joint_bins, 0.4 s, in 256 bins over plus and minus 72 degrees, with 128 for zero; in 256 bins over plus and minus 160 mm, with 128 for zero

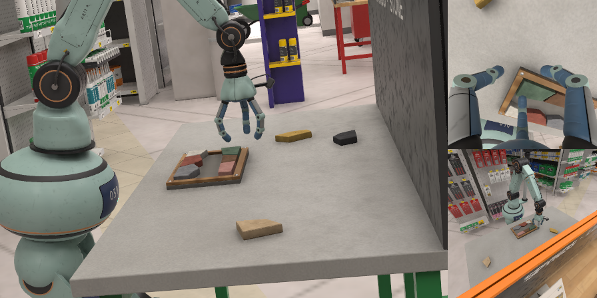R joints -6 18 116 -2 36 102, 410 44 58, 1 0 -100, -8 -100 0, 71, tips 0 -43 147, 38 21 147, -38 22 147. Torso joints 255. Base. Camera 621 -1813 485, -14 96 -24, 99 11 -13

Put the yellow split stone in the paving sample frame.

115 146 94 126 144 181 144 128 126 128 129 129 128 126 130 128 128 128 128 128
